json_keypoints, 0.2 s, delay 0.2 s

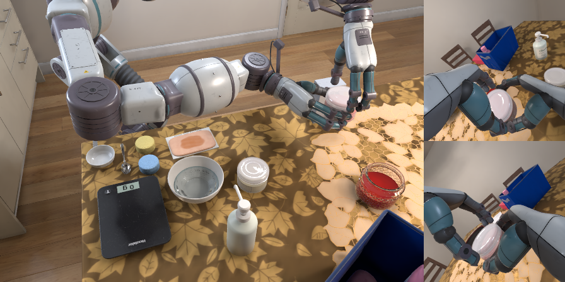R 953 -128 193, 85 46 -26, 49 -87 2, 77, tips 21 8 153, 29 105 155, 5 105 155. L 957 -124 240, 1 1 -100, -62 79 0, 94, tips 22 0 153, 30 -115 154, 6 -115 154. Camera 1009 -897 768, -36 61 -71, 87 49 -1
{"right": {"points": [851.5, -183.9, 224.5, 929.6, -85.9, 192.2, 976.5, -170.5, 194.0], "thumb": [21.4, 7.7, 153.1], "index": [28.8, 104.7, 154.7], "middle": [5.2, 104.9, 154.6]}, "left": {"points": [956.5, -124.7, 360.3, 922.0, -78.8, 240.5, 992.4, -168.7, 240.1], "thumb": [21.7, -0.4, 153.4], "index": [29.9, -114.7, 154.5], "middle": [6.2, -115.4, 154.5]}}

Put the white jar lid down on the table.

{"right": {"points": [851.0, -184.4, 225.5, 932.8, -93.0, 193.4, 972.4, -164.4, 195.0], "thumb": [25.0, 49.7, 147.0], "index": [29.0, 78.5, 151.4], "middle": [6.1, 89.1, 151.6]}, "left": {"points": [956.1, -123.9, 356.2, 929.2, -78.7, 236.3, 984.5, -167.4, 236.0], "thumb": [21.4, -8.6, 153.9], "index": [29.9, -107.5, 155.0], "middle": [6.2, -110.4, 154.5]}}
